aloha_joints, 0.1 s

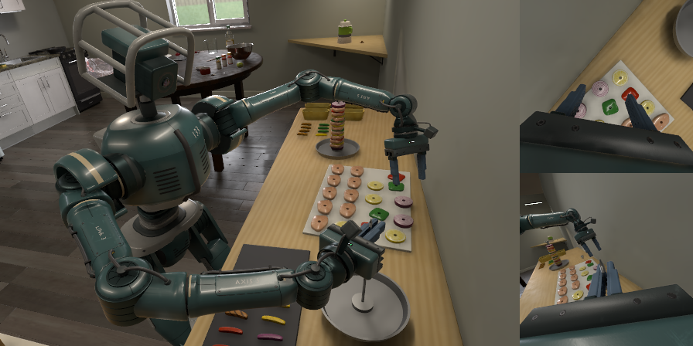R joints 82 21 -90 65 0 37 -97, 607 78 256, 16 99 -3, 99 -16 0, 5. L joints 115 55 -125 65 -59 68 -39, 582 426 180, 26 -22 -94, -65 -76 0, 72. Torso joints 379. Base. Camera 764 -464 704, -56 67 -50, 80 60 -9
[2.001, 0.967, -2.173, 1.130, -1.028, 1.182, -0.687, 0.65, 1.437, 0.363, -1.574, 1.126, -0.006, 0.646, -1.699, 0.05, 0.379, 0.000, 0.000, 0.000]

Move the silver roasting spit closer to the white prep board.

[2.007, 0.970, -2.174, 1.135, -1.030, 1.186, -0.684, 0.65, 1.451, 0.327, -1.593, 1.228, 0.018, 0.507, -1.702, 0.05, 0.376, 0.000, 0.000, 0.000]
